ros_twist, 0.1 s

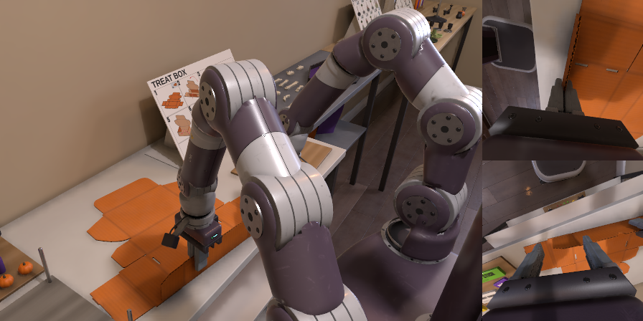R 384 -144 908, 11 14 -98, 0 99 14, 76. L 413 65 847, 1 0 -100, 100 0 1, 7. Base. Camera -73 502 1526, 55 -64 -53, -74 -67 4

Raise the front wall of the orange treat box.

right_twist: {linear: {x: 0.000, y: 0.000, z: 0.000}, angular: {x: 0.00, y: 0.00, z: 0.00}}
right_gripper: {position: 0.076}
left_twist: {linear: {x: 0.000, y: 0.000, z: 0.000}, angular: {x: 0.00, y: 0.00, z: 0.00}}
left_gripper: {position: 0.000}
cmd_vel: {linear: {x: 0.000, y: 0.000}, angular: {z: 0.00}}
